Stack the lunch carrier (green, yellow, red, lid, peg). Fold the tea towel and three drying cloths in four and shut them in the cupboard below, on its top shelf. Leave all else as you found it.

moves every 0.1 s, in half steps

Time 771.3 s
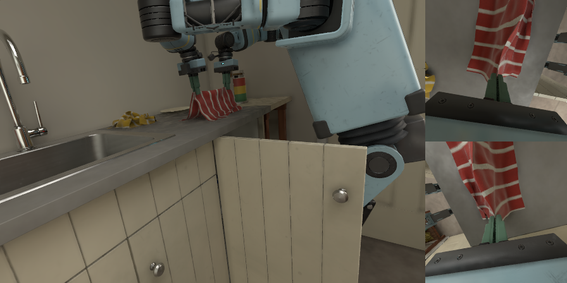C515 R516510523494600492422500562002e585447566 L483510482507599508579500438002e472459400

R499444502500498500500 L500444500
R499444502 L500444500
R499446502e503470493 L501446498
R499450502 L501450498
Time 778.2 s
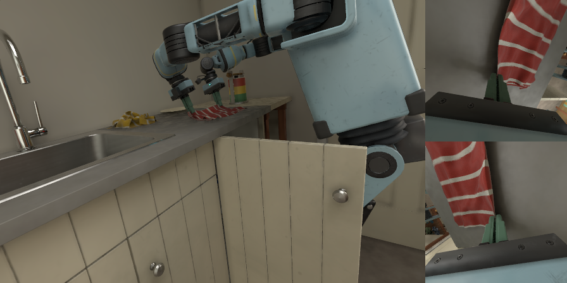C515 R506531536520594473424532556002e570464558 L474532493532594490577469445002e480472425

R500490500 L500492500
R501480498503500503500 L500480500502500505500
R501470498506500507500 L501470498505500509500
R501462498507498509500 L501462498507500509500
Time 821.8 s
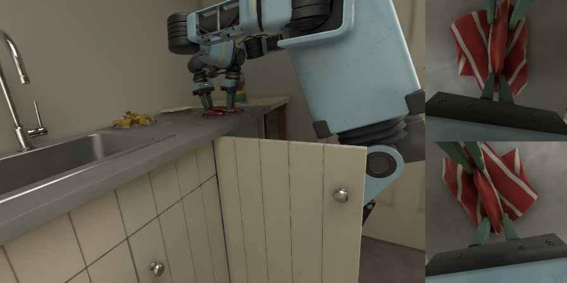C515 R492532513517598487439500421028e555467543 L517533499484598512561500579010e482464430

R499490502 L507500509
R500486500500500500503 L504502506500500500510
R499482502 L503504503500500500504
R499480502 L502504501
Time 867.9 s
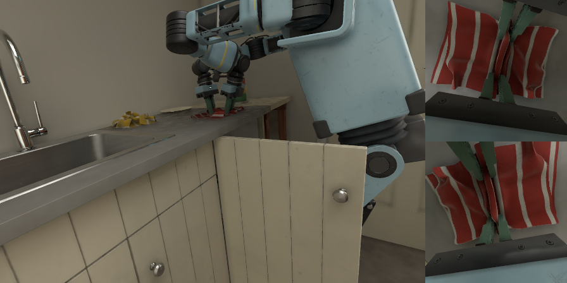C515 R496536512513599489437500422011e558468547 L514537497473594522563500578013e481464428

R500508500
L500506500
R500508500498500499496 L500506500498500499494
L500508500498500499494
hold
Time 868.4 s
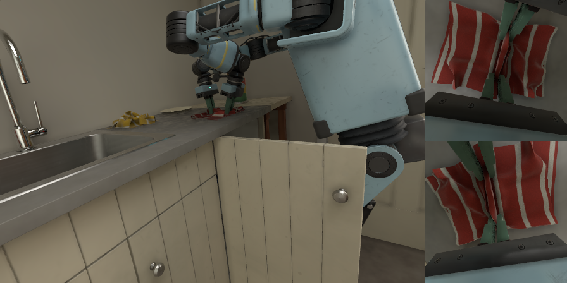C515 R496536512513598489437500422006e558468547 L514537497473594521563501578011e481464428

hold
L500506500501498498495
hold
L500508500
R501506503
hold
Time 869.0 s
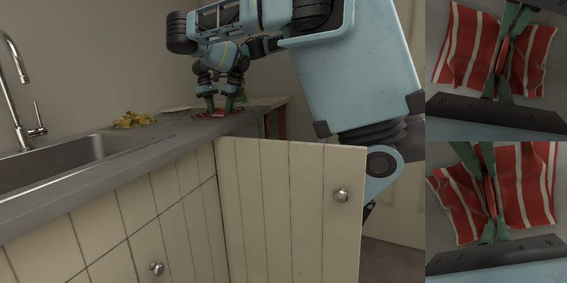C515 R496536512513598489437500422006e558468547 L514537497473594521562500578010e481464428

R500508500
hold
L500506500
hold
L500508500
hold
R500506500
hold
R500508500
hold
hold
L500506500
hold
L500508500
hold
R500506500
hold
R500508500
hold
hold
L500506500
hold
L500508500
hold
R500506500
hold
R500508500
hold
hold
L500506500
hold
L500508500
hold
R500506500
hold
R500508500
hold
hold
L500506500
hold
L500508500
hold
R500506500
hold
R500508500
hold
L500506500
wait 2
R500506500
R500504500 L500502500
R499498502 L500498500
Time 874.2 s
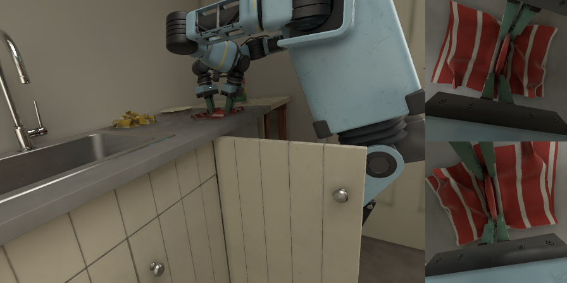C515 R496536512514598489437500422006e558468547 L514537497473594521562500578010e481464428

R499492502 L500492500
R497486501 L503486499
R498484499500500500495 L503482499500502500500
R500484500 L501484498
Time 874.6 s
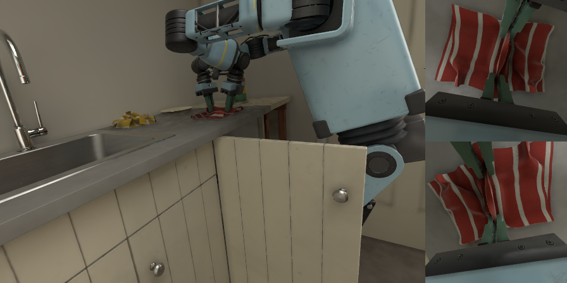C515 R495533512513598489437500422004e558467547 L514534497474594521563500578009e481463427

R500486500 L501488498
R497492501 L501492498
R497496501 L500496500
R500498500
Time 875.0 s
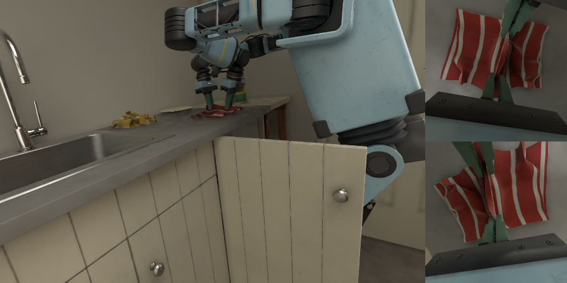C515 R495531512514598489437500422004e558466547 L514532497474594521563500578009e481462427

L502500501
hold
hold
R500508500 L500508500
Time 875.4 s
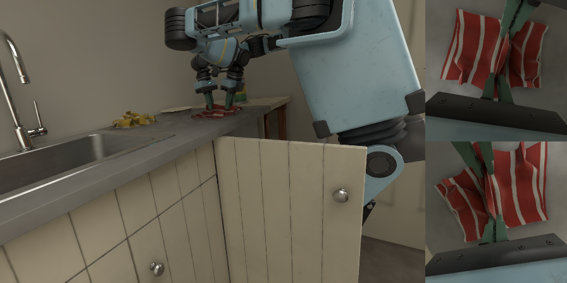C515 R495531512514598489437500422004e559466547 L514532497474594521563500578009e481461427

R500512500 L497514501
R500514500 L497516501
R500512500 L499514502500500500510
R500510500 L501510503
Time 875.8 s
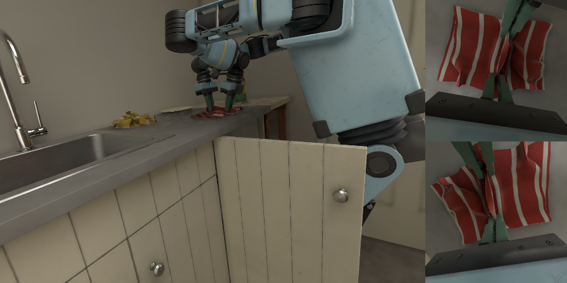C515 R495533512514598489437500422004e558467547 L514535497474594521563500578014e481463427

R500504500 L503504503500500500506
L504500506
L506500507500500500511
L506500507
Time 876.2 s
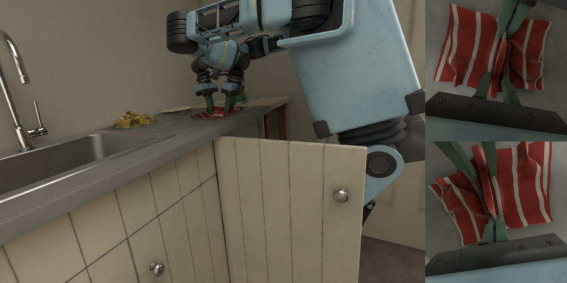C515 R495533512514598489437500422004e558468547 L515535499474594521563500578030e482464429

hold
L501504503
L502508501
L500508500
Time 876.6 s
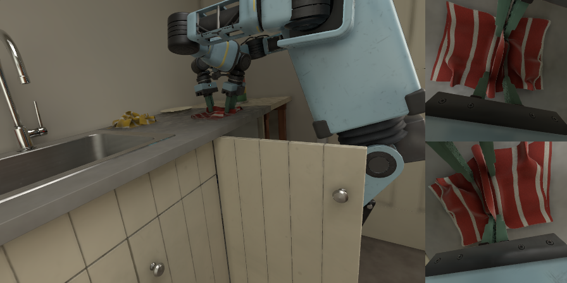C515 R495533512514598489437500422004e558468547 L515536499474594521563500578031e482464429

hold
L500500500
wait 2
L500502500
L499506502
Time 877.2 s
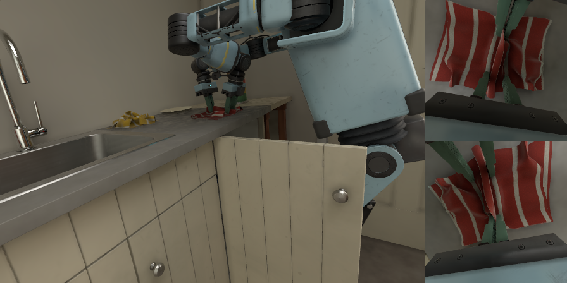C515 R495533512514598489437500422004e558468547 L515536499474594521563500578031e482465429

L497508501
L497506501
hold
L498506499498500499490
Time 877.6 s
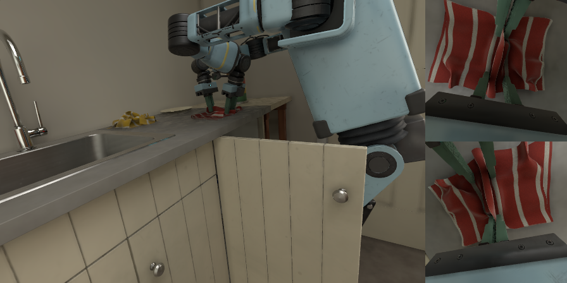C515 R495533512514598489437500422004e558468547 L515537500474594522563500578030e482465429

L498506499498500499490
L498508499500500500490
L497506497499500502495
L497506497499500502495
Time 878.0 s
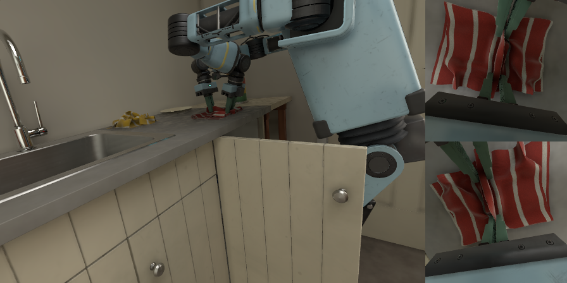C515 R495534512514598489437500422004e558468547 L515537499473594521563500578016e482465429

hold
L497508497498500499494
hold
L497506497500500500495
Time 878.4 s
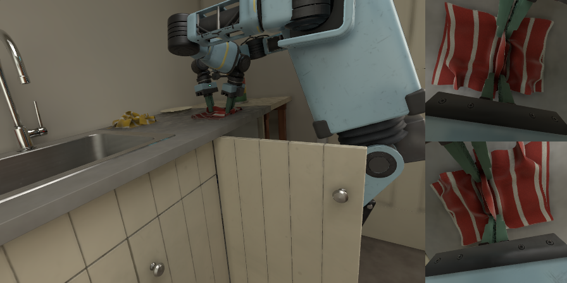C515 R495534512514598489437500422004e558468547 L514537499474594521563500578011e482465429

L497506497500500500495
L497508497498500499495
hold
hold
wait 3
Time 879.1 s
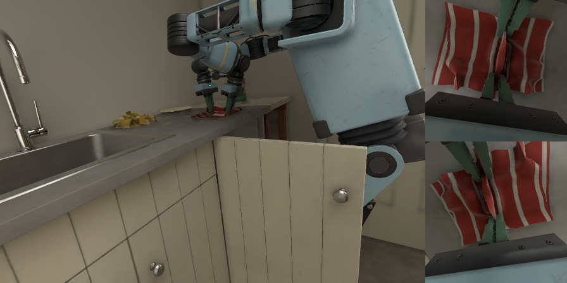C515 R495534512514598489437500422004e558468547 L514537499474594522563500578011e482465429

L497506497500498500510
hold
L497506497
hold
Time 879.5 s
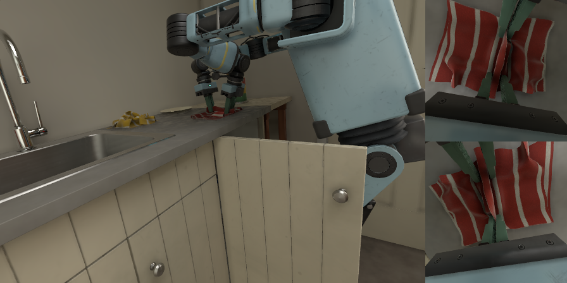C515 R495534512514598489437500422004e558468547 L514537499474594522563499578020e482465428

L498506499497500501507
L497508497
hold
L499506497
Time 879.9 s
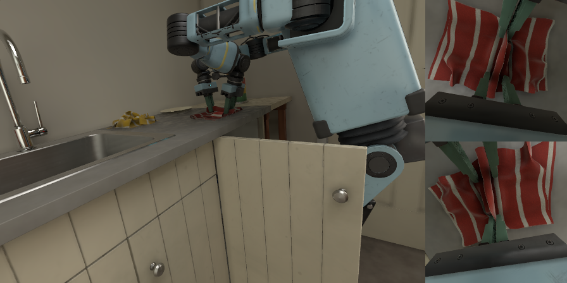C515 R495533512514598489437500422004e558468547 L514537499473594521563500578027e482465428

L497506497498500499506
hold
hold
hold
L496506498500500500507
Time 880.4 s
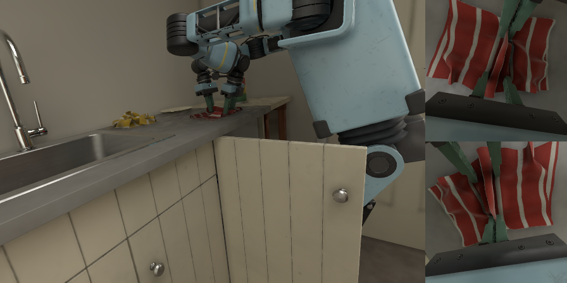C515 R495533512514598489437500422004e558468547 L514537498474594521563500578033e482465428

hold
L499508497
hold
L499506497497500501507
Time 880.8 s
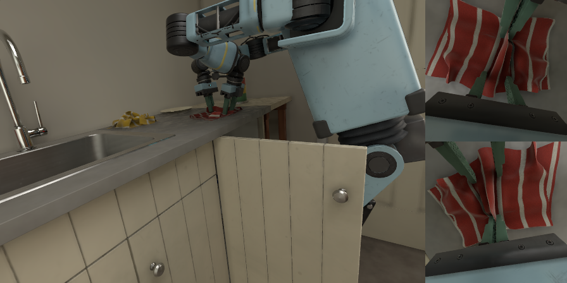C515 R495533512514598489437500422004e558468547 L514537498474594522563500578040e481465428

L497506497
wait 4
L498508499
hold
L499506497
hold
L498508499
hold
hold
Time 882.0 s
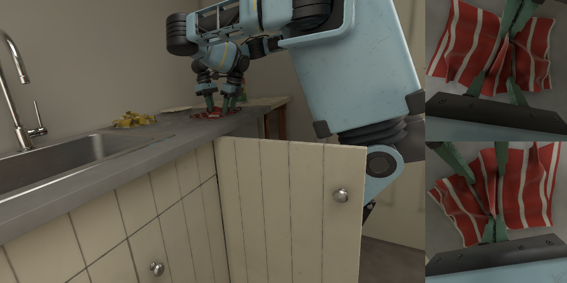C515 R495534512514598489437500422004e558468547 L513537498474594521563500578047e481465428

L499506497
hold
hold
L498508499
hold
L499506497
hold
hold
L498508499
hold
L499506497
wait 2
L498508499
hold
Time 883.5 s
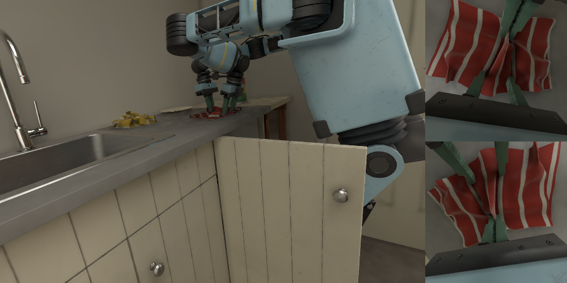C515 R495533512514598489437500422004e558468547 L513537498473594521563500578047e481465427

L499506497
hold
hold
hold
L498508499
hold
hold
L498506499
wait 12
L498508499
hold
L499506497500500500506
hold
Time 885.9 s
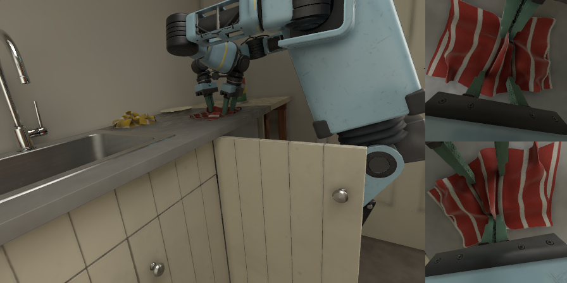C515 R495534512514598489437500422004e558468547 L513537498474594522563500578047e481465427

hold
hold
hold
hold
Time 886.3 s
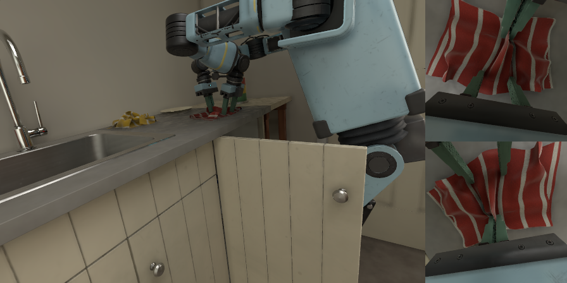C515 R495533512514598489437500422004e558468547 L513537498474594522563500578053e481465427

L498506499498500499507
hold
L499506497
hold
L498508499
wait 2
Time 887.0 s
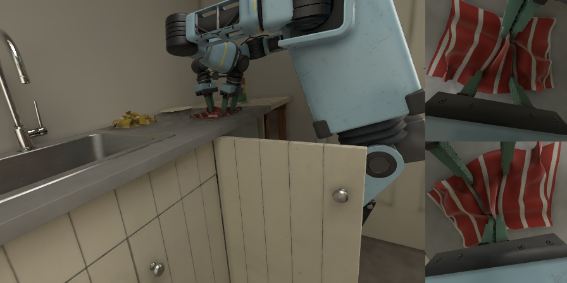C515 R495533512514598489437500422004e558468547 L513537498474594522563500578059e481465427

hold
L501496498
L501490498
L501486498
L502484496
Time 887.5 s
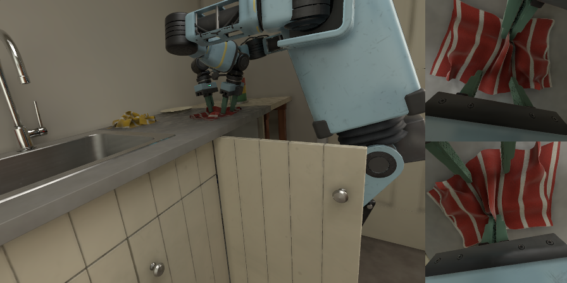C515 R495533513514598489437500422004e558468547 L513535497474594521563500578060e481465427

L503480499
L502482501499498502491
L502490501
L502498501500500500489
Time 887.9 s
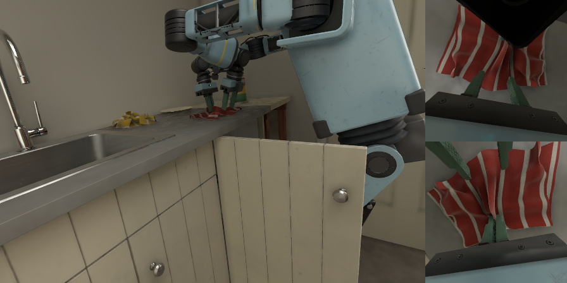C515 R495533513514598489437500422004e558468547 L514532497473594520562501578051e481463427

L504500502
L504500502500500500491
L504502502
hold
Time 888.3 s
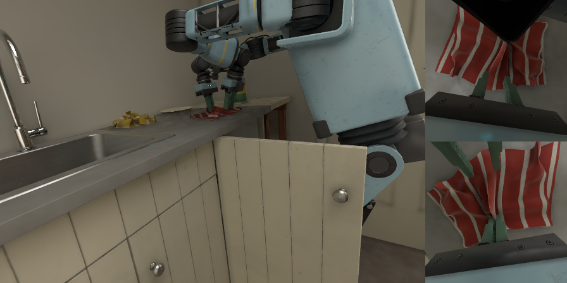C515 R495533512514598489437500422004e558468547 L514532497473594521562501578033e481463428

hold
L502500501
hold
L500500500
hold
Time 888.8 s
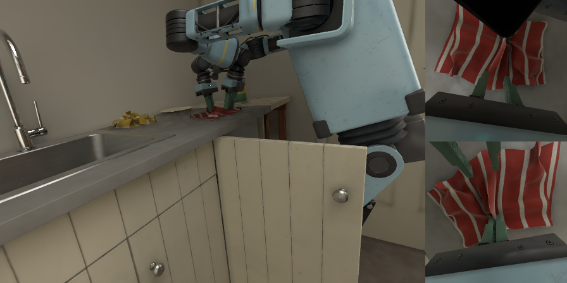C515 R495533512514598489437500422004e558468547 L515532498473594521562501578033e481463428

hold
L500502500
L500504500
L501510498
L501516498
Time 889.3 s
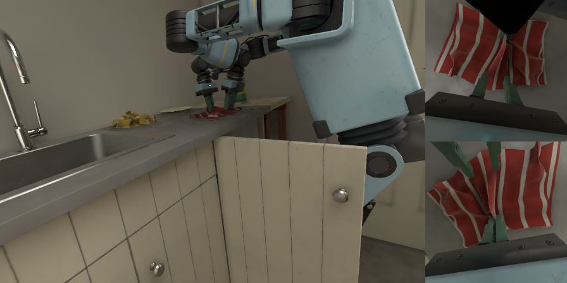C515 R495533512514598489437500422004e558468547 L515533497473594521562501578033e481463428

L498518499
L497516501
L500510500
L500506500
